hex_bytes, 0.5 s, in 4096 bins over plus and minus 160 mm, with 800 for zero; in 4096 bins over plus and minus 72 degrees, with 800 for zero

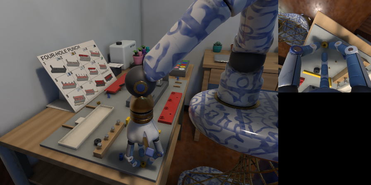R 1 410 373, 0 100 1, -94 0 35, 25, tips 0 -20 146, 17 10 147, -18 10 147. Base. Camera 453, -1 45 89, 100 3 0

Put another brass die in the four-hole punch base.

80C8058BC800800800D3F800800800800800800800800800800800800
